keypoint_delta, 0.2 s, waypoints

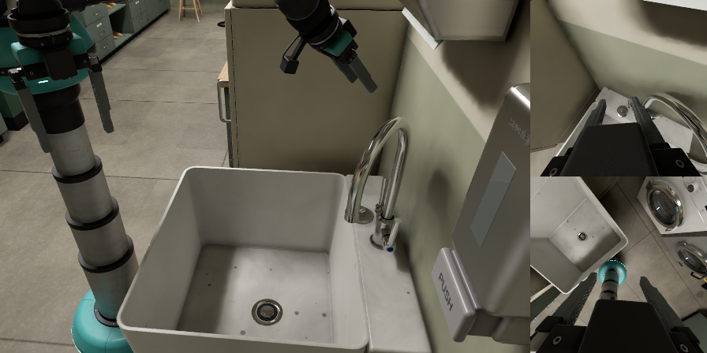R -284 284 511, 0 100 0, -77 0 -64, 80. L 187 287 723, 60 73 32, 47 0 -88, 46. Camera 971, 0 58 81, 100 0 0

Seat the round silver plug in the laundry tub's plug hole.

R500504500 L500505500
